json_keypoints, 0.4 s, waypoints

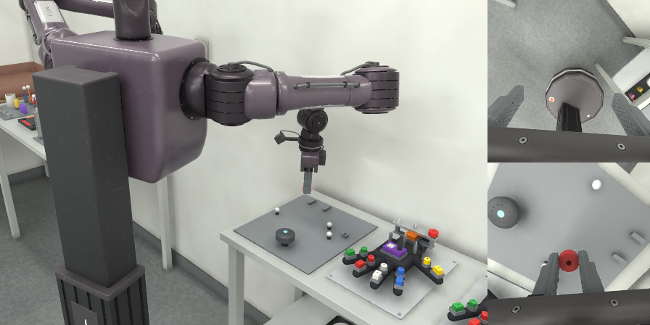R 457 -247 132, 0 0 -100, 92 39 0, 23. L 424 287 314, 0 -1 -100, 39 -92 0, 110. Base. Camera -679 -684 747, 79 45 -41, 50 -87 1
{"right": {"points": [456.4, -247.0, 252.3, 436.6, -255.4, 132.2, 476.6, -238.6, 132.3]}, "left": {"points": [424.0, 288.0, 434.5, 449.0, 227.4, 314.7, 398.5, 347.2, 314.2]}, "base": [0.0, 0.0, 0.000]}

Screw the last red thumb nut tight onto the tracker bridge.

{"right": {"points": [481.2, -410.8, 261.1, 475.7, -418.3, 141.1, 488.4, -402.6, 141.2]}, "left": {"points": [424.2, 287.1, 434.6, 449.2, 226.6, 314.9, 398.7, 346.4, 314.4]}, "base": [-0.1, 0.1, 0.000]}
